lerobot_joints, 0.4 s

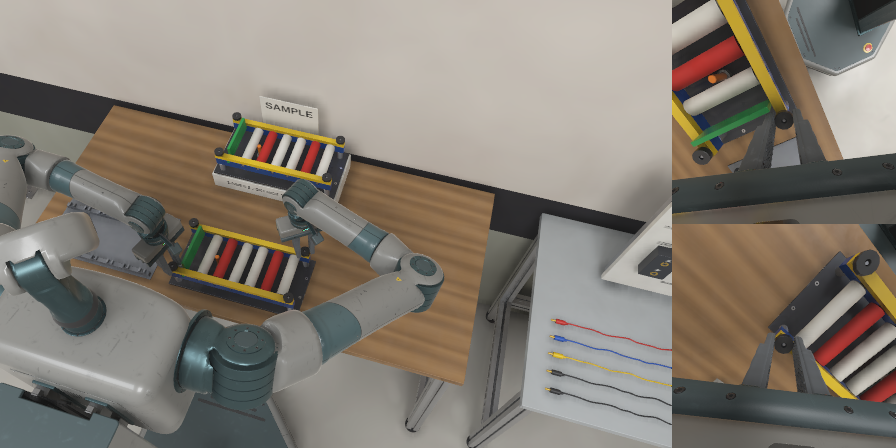R joints 61 39 -80 109 66 -89 34, 532 -178 893, -1 0 -100, -58 81 0, 27. L joints 69 39 -102 133 60 -83 -9, 386 151 893, 0 0 -100, -96 29 0, 26. Torso joints 829. Base. Camera -145 -449 2235, 50 14 -86, 28 -96 1
{"right_j1.pos": 60.5, "right_j2.pos": 38.6, "right_j3.pos": -80.4, "right_j4.pos": 109.3, "right_j5.pos": 65.6, "right_j6.pos": -88.8, "right_j7.pos": 33.5, "right_grip.pos": 21, "left_j1.pos": 68.8, "left_j2.pos": 38.7, "left_j3.pos": -102.4, "left_j4.pos": 132.6, "left_j5.pos": 60.1, "left_j6.pos": -83.4, "left_j7.pos": -9.1, "left_grip.pos": 21, "t1.pos": 828.7, "forward.pos": 0.0, "left.pos": 0.0, "turn_left.pos": 0.0}

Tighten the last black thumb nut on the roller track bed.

{"right_j1.pos": 59.9, "right_j2.pos": 38.5, "right_j3.pos": -79.4, "right_j4.pos": 109.2, "right_j5.pos": 65.4, "right_j6.pos": -89.5, "right_j7.pos": 39.4, "right_grip.pos": 0, "left_j1.pos": 66.7, "left_j2.pos": 39.1, "left_j3.pos": -99.8, "left_j4.pos": 132.6, "left_j5.pos": 59.9, "left_j6.pos": -85.2, "left_j7.pos": 3.1, "left_grip.pos": 32, "t1.pos": 828.7, "forward.pos": 0.1, "left.pos": 0.0, "turn_left.pos": 0.0}
